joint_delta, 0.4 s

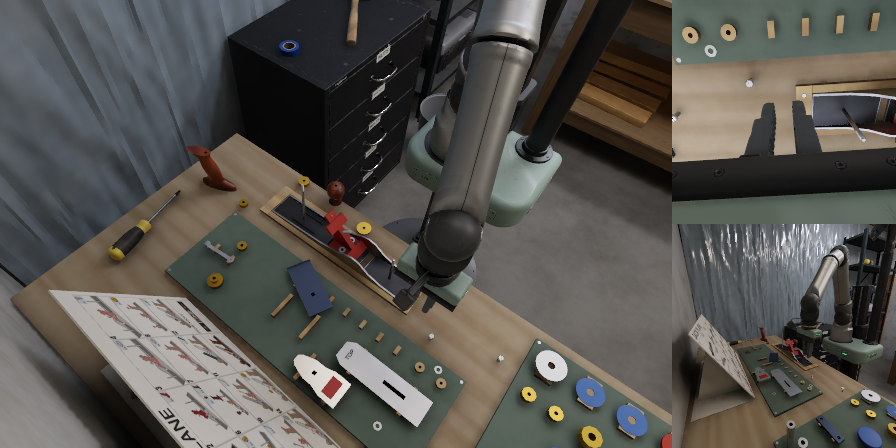R joints -16 23 5 111 -3 47 22, 478 159 923, -1 -1 -100, 2 -100 1, 16. Torso joints 482. Base. Camera 846 237 1639, -46 -34 -82, -62 78 3

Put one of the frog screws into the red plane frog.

R456560503473497461560500 B500500500
